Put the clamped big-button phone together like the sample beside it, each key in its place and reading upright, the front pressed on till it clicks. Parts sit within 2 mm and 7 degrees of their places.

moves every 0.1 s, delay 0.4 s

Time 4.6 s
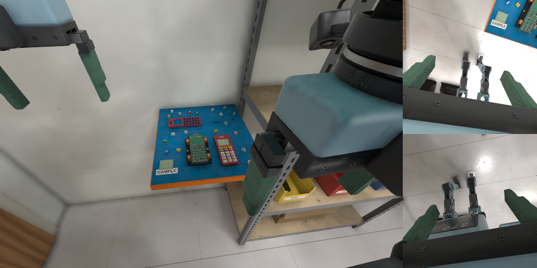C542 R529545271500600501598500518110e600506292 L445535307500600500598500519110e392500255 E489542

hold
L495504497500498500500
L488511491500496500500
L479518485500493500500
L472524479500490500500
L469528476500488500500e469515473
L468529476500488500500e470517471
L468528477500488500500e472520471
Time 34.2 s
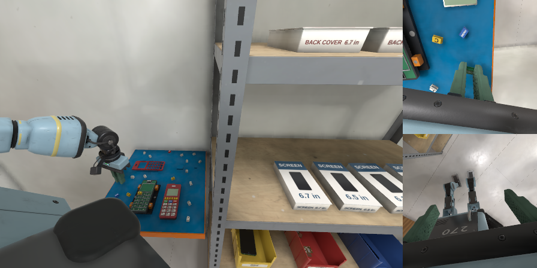C532 R556552240501600500577499437110e618533213 L418628367499600501405499532013e379539310 E539532

L534500474500488500500e503510506
L527500479500490500500
L517500487500494499500
L508500494
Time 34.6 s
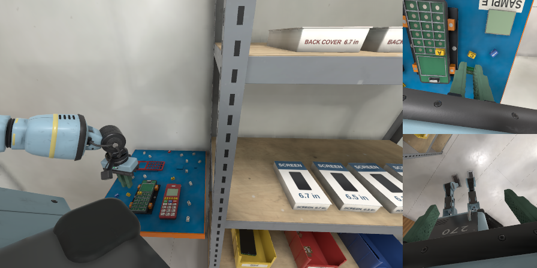C532 R556552240501600500577499437110e618533213 L433625355498600500401498515013e379539310 E539532

L501500499500499500500
L500501500
hold
hold
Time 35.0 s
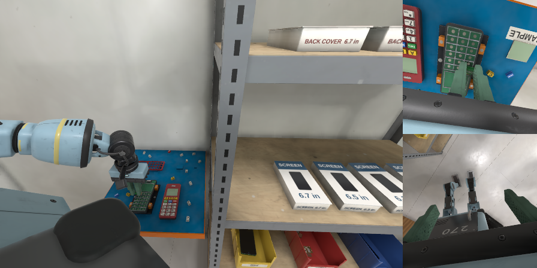C532 R556552240501600500577500437110e618533213 L441625348499600501400499505013e380541311 E539532

L500505500
L500510500
L500510500
L500507500
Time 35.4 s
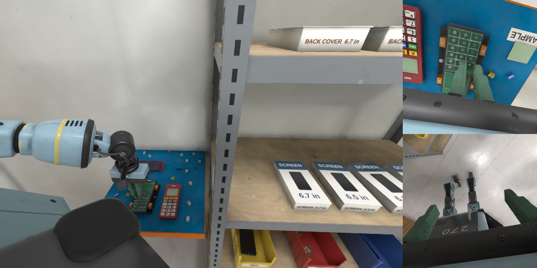C532 R556552240501600500577500437110e618533213 L441626348499600501400499504013e380542312 E539532

hold
L500502500500500500497
hold
hold
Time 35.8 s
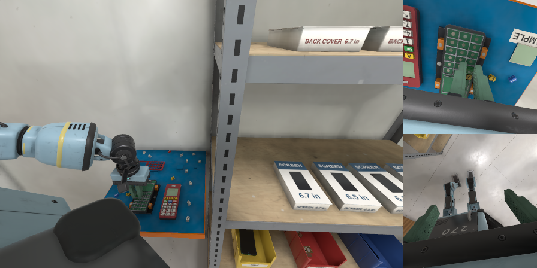C532 R556552240501600500577500437110e618533213 L441629348499600501400499504013e381543313 E539532

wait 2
L500500501500500500510
hold
L500500500
hold
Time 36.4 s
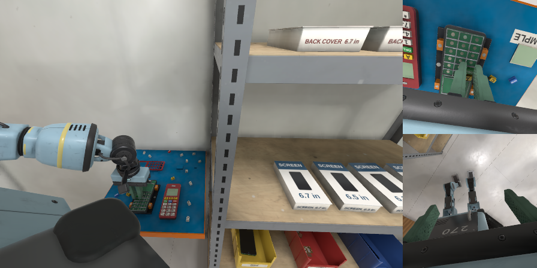C532 R556552240501600500577500437110e618533213 L441630348499600501400499504013e381543313 E539532

L500496500
L500490500
L507489503501505500500
L519494508502513500500
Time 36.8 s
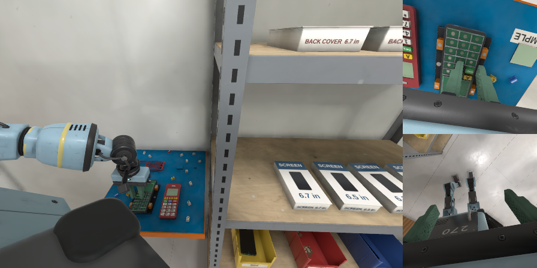C532 R556552240501600500577500437110e618533213 L441630348499600501400499504023e381543313 E539532

L533499515503523499500
L546500522505531498500
L553500525506535497500
L555500525506537497500
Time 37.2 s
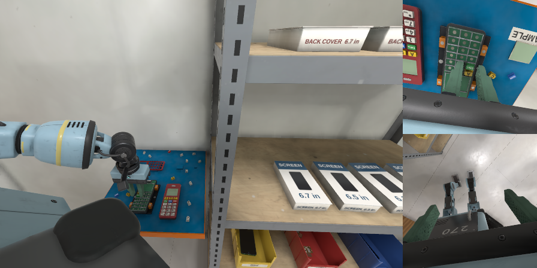C532 R556552240501600500577500437110e618533214 L443626349499600502401499510023e382545314 E539532

L555501524506537496500e536535522
L555502525505537495500
L549507523504534495500
L539516517503527495500
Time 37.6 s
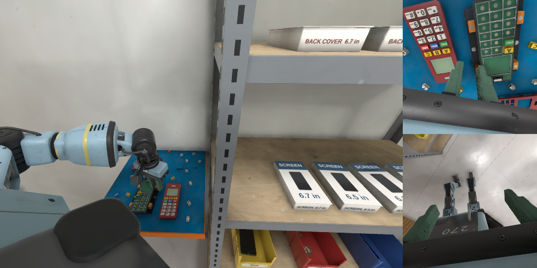C532 R556552240501600500577499437110e618533213 L463626359505600508416499554023e393564324 E539532

L524516511502517496500
L509509504
L501502501501501500500
hold
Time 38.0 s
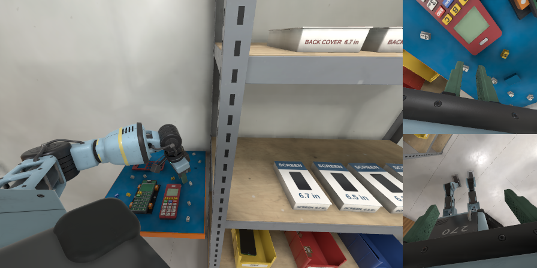C532 R556552240501600500577499437110e618533213 L486628369516598509455499589023e409576331 E539532

hold
L500505500
L499510500
L499510500
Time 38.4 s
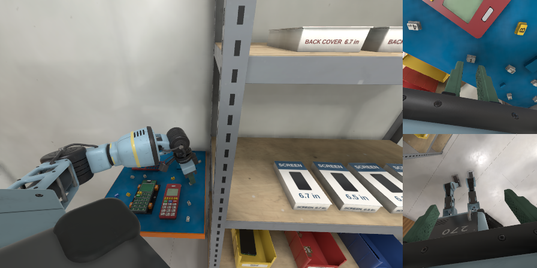C532 R556552240501600500577499437110e618533214 L490632371519598508465499594023e411577332 E539532

L500506500
hold
hold
hold
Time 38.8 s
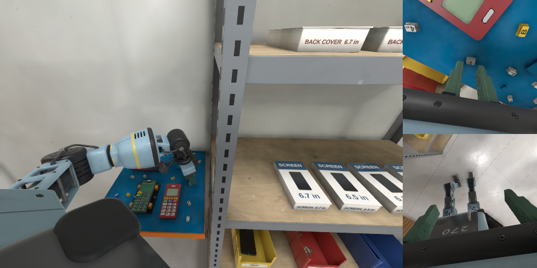C532 R556552240501600500577500437110e618533213 L490634371519598509464499593023e411578331 E539532

L500501500
hold
hold
hold
L501500500500500500488
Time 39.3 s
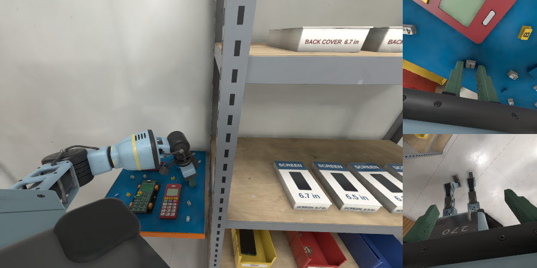C532 R556552240501600500577500437110e618533213 L490635371519598509464499593023e411578331 E539532

hold
L500500500
L499500500500500500497
L500496500
L500488500
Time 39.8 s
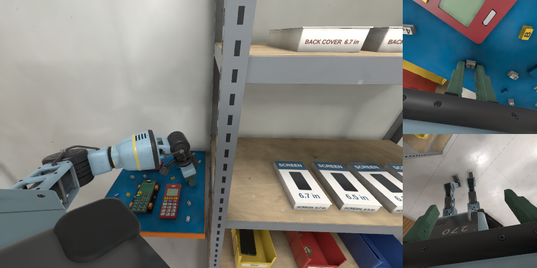C532 R556552240501600500577500437110e618533213 L490636371519598509464499593013e412579332 E539532

L495480497500507500500
L485474492500518500500
L473478486500530500500
L464490481500541500500
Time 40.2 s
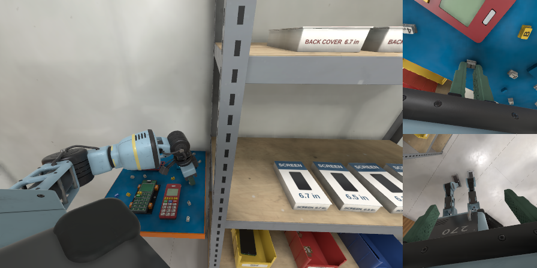C532 R556552240501600500577500437110e618533213 L490633371519598509464499593013e411578332 E539532

L459498478499547499500
L458500478499548499500
L458500478500549500500
L457500477500550500500
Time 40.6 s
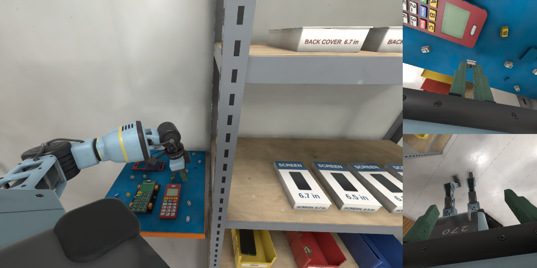C532 R556552240501600500577500437110e618533214 L479625365520598500507498600013e401569329 E539532

L456500476500551500500
L456500476500551500500
L460500478499548500500
L467500483499539500500
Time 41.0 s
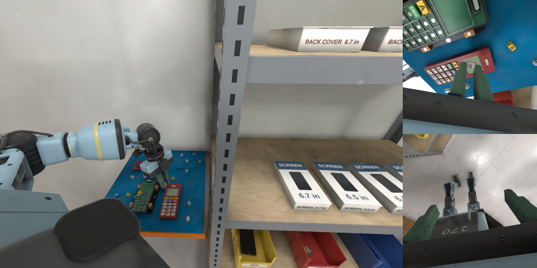C532 R556552240501600500577500437110e618533213 L461625355515598486572499569013e389558321 E539532

L477501488500527501500
L490500495500513501500
L497500499
hold
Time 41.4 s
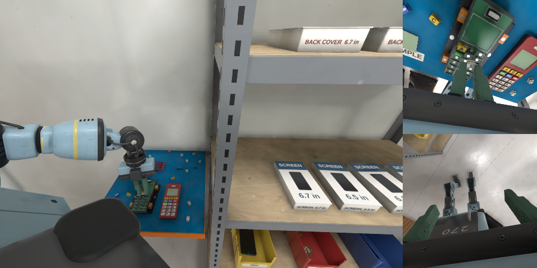C532 R556552240501600500577500437110e618533213 L443625346503598479600499507013e383547315 E539532

L500500500500500500500
L500502500
L500508500
L500511500
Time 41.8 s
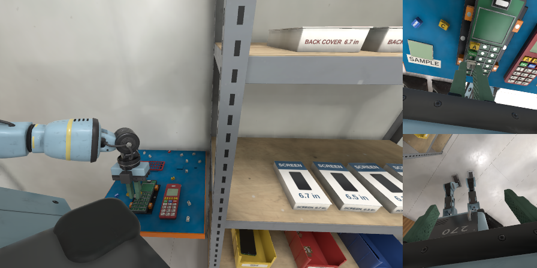C532 R556552240501600500577500437110e618533213 L441625345499598479600500496013e382545314 E539532

L500509500
L500505500
hold
hold
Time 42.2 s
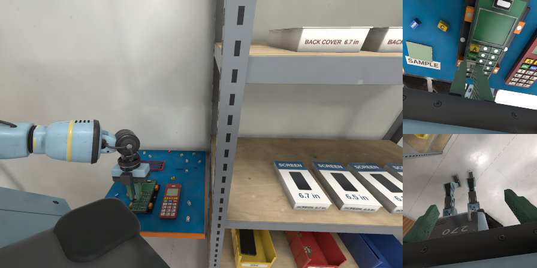C532 R556552240501600500577500437110e618533213 L441628344500598479600499495013e383546315 E539532

hold
hold
L500500500500500500510
hold
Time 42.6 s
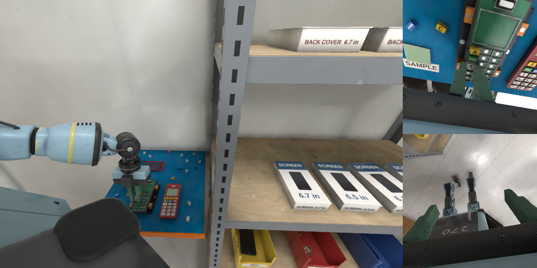C532 R556552240501600500577500437110e618533213 L441629344499598479600500496013e383547315 E539532

hold
hold
L500498500
L500491500
L505488501501503500500
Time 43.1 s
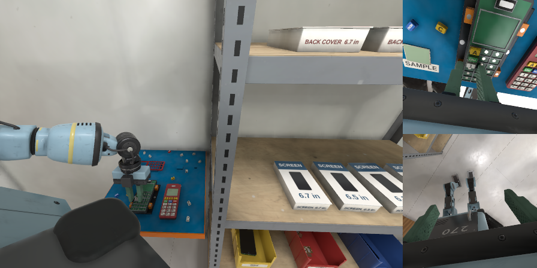C532 R556552240501600500577500437110e618533213 L441629344499598479600500496023e383547315 E539532

L516493501502510499500
L529498500504517499500
L541500501505525499500
L550500502506530498500e527540523
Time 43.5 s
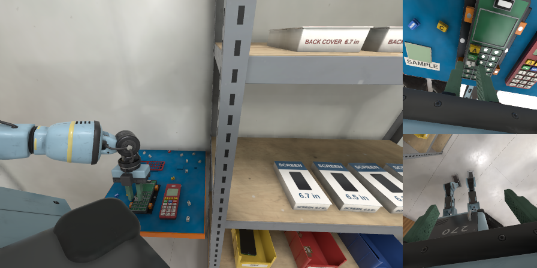C532 R556552240501600500577500437110e618533214 L441626345499598479600500494023e383546315 E539532

L553500501506532497500e533539523
L552501501506532497500e536535521
L552505501505531496500
L548508502505529495500
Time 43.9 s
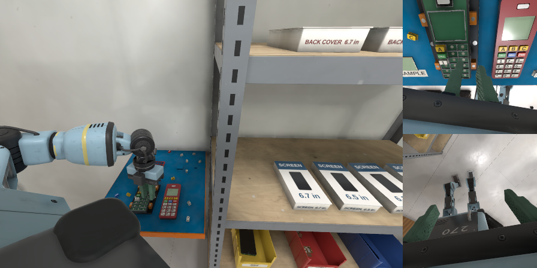C532 R556552240501600500577499437110e618533213 L458626345495599487591499460023e391560322 E539532

L539516501504524496500
L526518500502516497500
L512510500501508498500
hold
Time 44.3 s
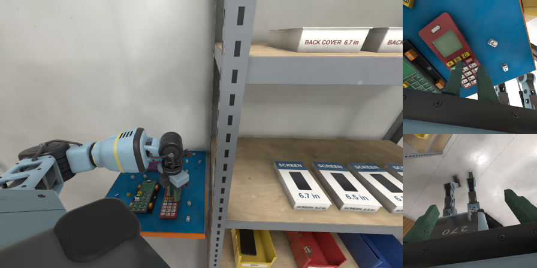C532 R556552240501600500577499437110e618533213 L481628346497600497563499422023e407574331 E539532

L500500500
hold
L500502500
L499506500
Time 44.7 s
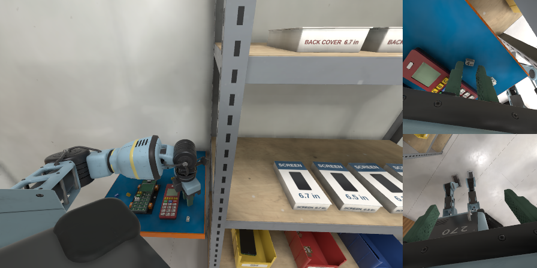C532 R556552240501600500577499437110e618533213 L488632346500600499550500413023e412579332 E539532

L499509500
L499508500
L500505500
hold
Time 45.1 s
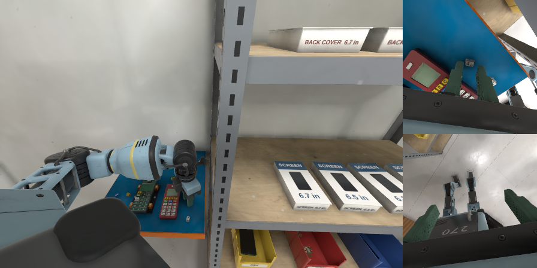C532 R556552240501600500577500437110e618533213 L488634346500600499550499413023e412579332 E539532

hold
hold
L501501501
hold
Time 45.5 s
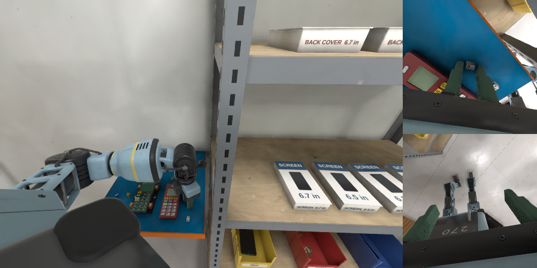C532 R556552240501600500577500437110e618533213 L487636346500600499550499413023e412580331 E539532

hold
hold
L500500500500500500488
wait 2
L500500500500500500497
L500495500
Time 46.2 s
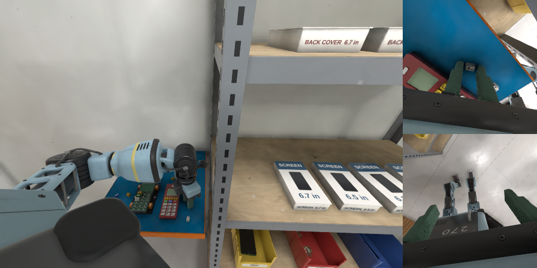C532 R556552240501600500577500437110e618533213 L488636346500600499550499413023e412580331 E539532

L500488500500500500497
L493480499500496500500
L481475498500489500500
L468479498500481500500
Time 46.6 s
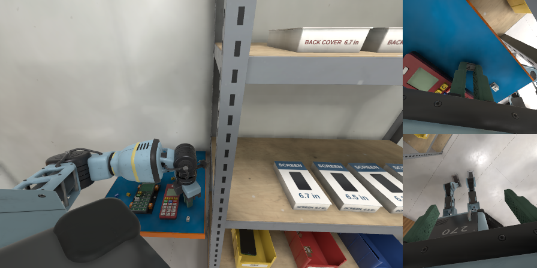C532 R556552240501600500577500437110e618533213 L488636346500600499550499413013e412580331 E539532

L456491496500473500500
L449499496500469500500
L448500496499468500500
L449499496499468500500
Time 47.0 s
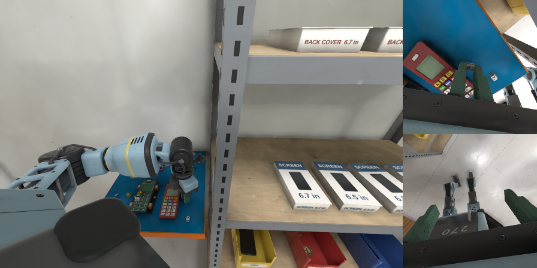C532 R556552240501600500577500437110e618533213 L482627346500600500560500420013e404573330 E539532

L448499496500469500500
L453500496500472500500
L463500497500477500500
L476500498500485500500
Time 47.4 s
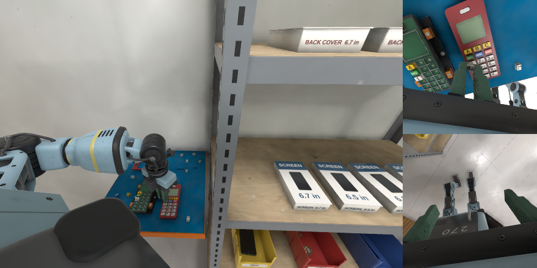C532 R556552240501600500577500437110e618533213 L460626344501600500589499455013e386554319 E539532

L490500500
hold
hold
L500500500
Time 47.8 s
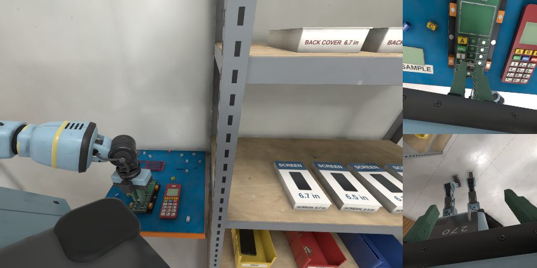C532 R556552240501600500577500437110e618533214 L442626342501600500600499493013e380537310 E539532

L500503500
L500508500
L500511500
L500509500
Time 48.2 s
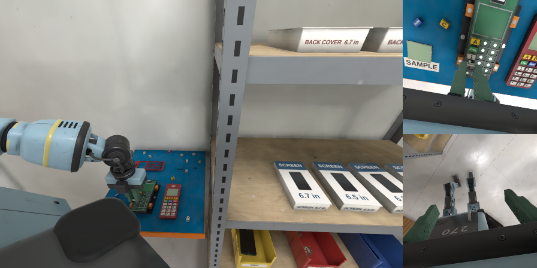C532 R556552240501600500577500437110e618533213 L441626342501600500600499495013e380537309 E539532

hold
L501501500
hold
L500500500
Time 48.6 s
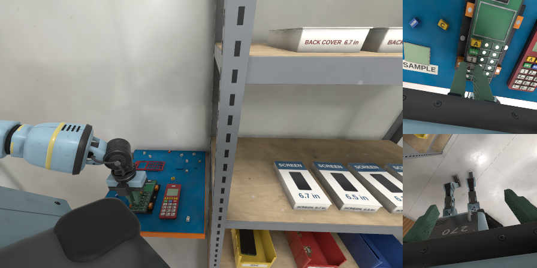C532 R556552240501600500577500437110e618533213 L441630342501600500600499495013e380539311 E539532

hold
L500500500499500500510
hold
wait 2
L500496500
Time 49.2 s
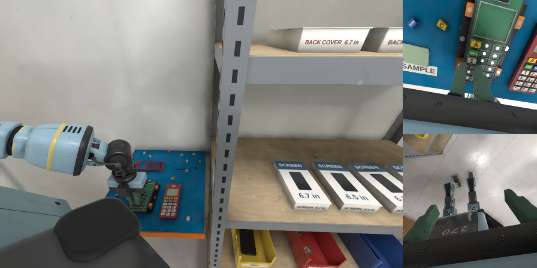C532 R556552240501600500577500437110e618533213 L441630342501600500600499495014e380539311 E539532

L500490500
L507489499
L518494495
L532499492500501500500
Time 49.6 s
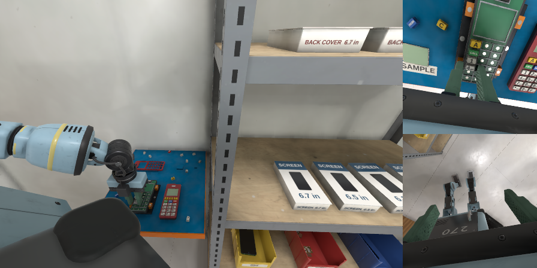C532 R556552240501600500577500437110e618533213 L441630342501600499600499495023e380539311 E539532

L544501490
L552501488500501500500
L553500488500501500500
L553500487500502500500e540550526
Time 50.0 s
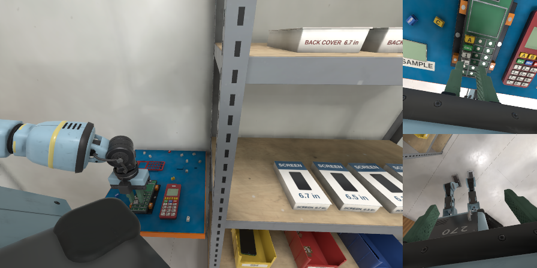C532 R556552240501600500577500437110e618533214 L446626341501600500600499495023e382544314 E539532

L553502487e546546524
L548508489
L537517491500501500500
L524516494
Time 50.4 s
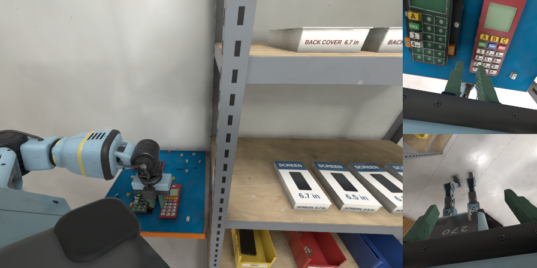C532 R556552240501600500577499437110e618533213 L468626336501600499600499493023e395567325 E539532

L510508497
hold
hold
hold
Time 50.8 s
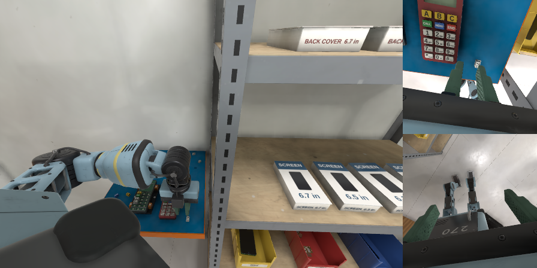C532 R556552240501600500577499437110e618533213 L487631331500600500600500491023e411581330 E539532

L499506500
L499510500
L499509500
L500506500
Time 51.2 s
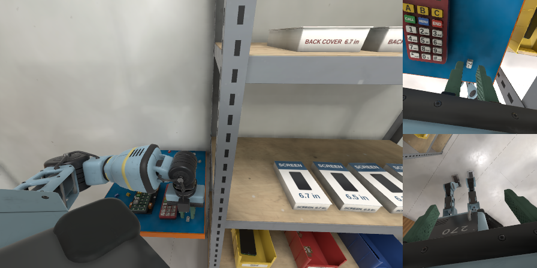C532 R556552240501600500577500437110e618533214 L488632331501600500600499491023e411581330 E539532

hold
hold
hold
L500500500500500500485
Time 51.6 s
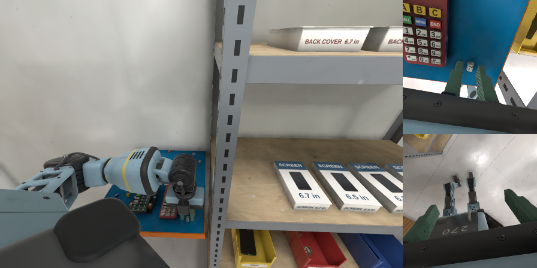C532 R556552240501600500577500437110e618533213 L488635331501600500600499491023e411582330 E539532

hold
hold
hold
L500495500
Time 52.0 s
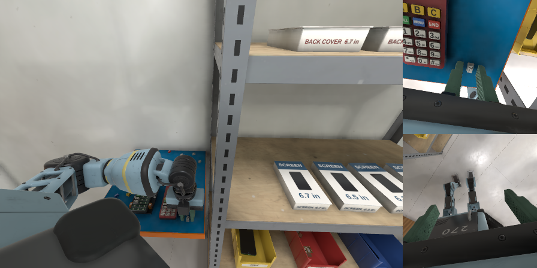C532 R556552240501600500577500437110e618533213 L488636331501600500600499491021e411582330 E539532

L500488500500500500497
L493481501500494500500
L481476504500482500500
L468480507500469500500
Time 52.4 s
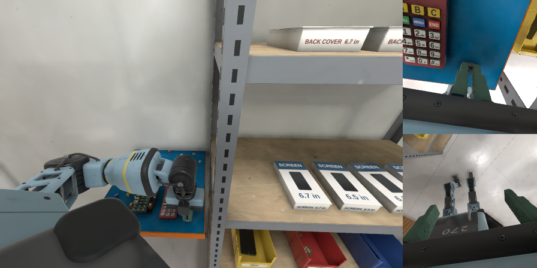C532 R556552240501600500577500437110e618533213 L488636331500600500600499491008e411582330 E539532

L455491508500457500500
L448499509500450500500
L447500510500449500500
L448500510500449500500
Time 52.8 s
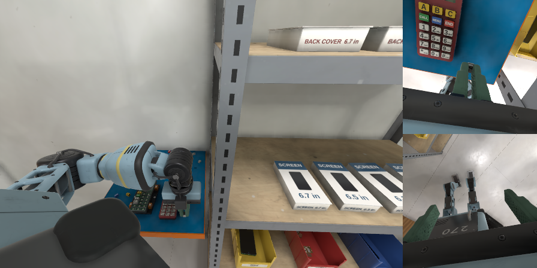C532 R556552240501600500577500437110e618533213 L483627332501600500600499510007e403575328 E539532

L448500510500448500500
L452500509500453500500e483452475
L462499507500463500500e490467480
L476499505500476500500
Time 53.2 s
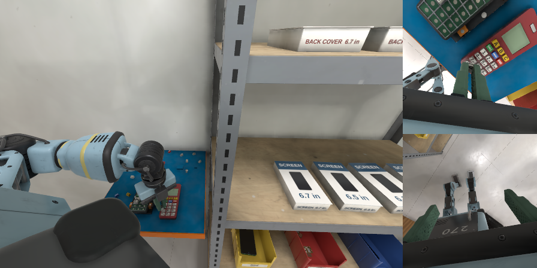C532 R556552240501600500577500437110e618533213 L460626336501600501567499574007e385552318 E539532

L489501502
L498500501500498500500
hold
hold
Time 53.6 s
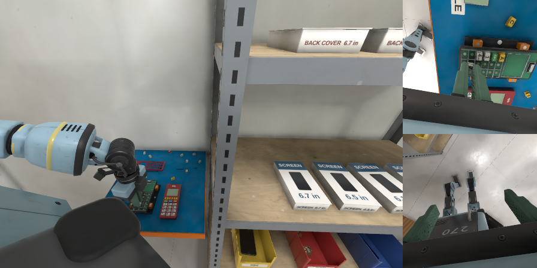C532 R556552240501600500577500437110e618533214 L442626340500600501509499600007e380536309 E539532

L500504500
L500508500
L500507500
L500505500
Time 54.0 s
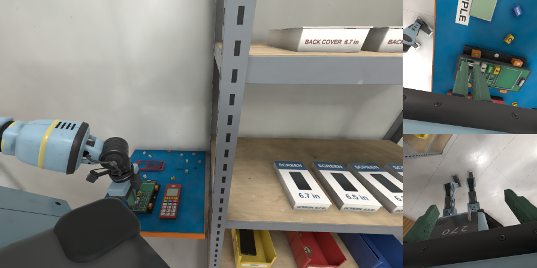C532 R556552240501600500577500437110e618533213 L440626340500600501504499600007e379535309 E539532

hold
hold
hold
L500500500500500501516
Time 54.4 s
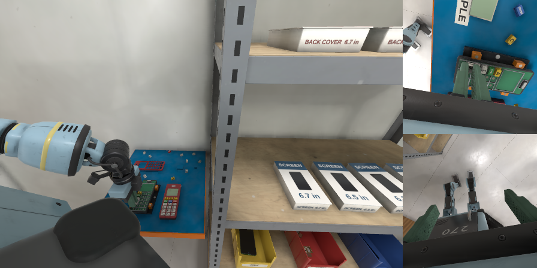C532 R556552240501600500577500437110e618533213 L440628340500600501504499600007e380536310 E539532

hold
hold
hold
hold
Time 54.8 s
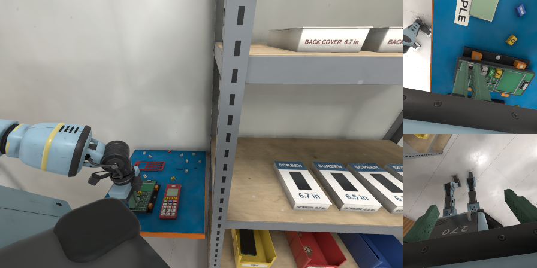C532 R556552240501600500577500437110e618533214 L440629340500600501504499600007e380537310 E539532

hold
hold
hold
L500497500
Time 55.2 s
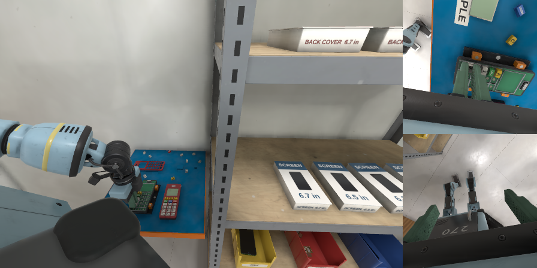C532 R556552240501600500577500437110e618533214 L440629340499600501504499600009e380537310 E539532

L500490500
L504489506
L511494517
L519499531500499500500
L526500542500497500500
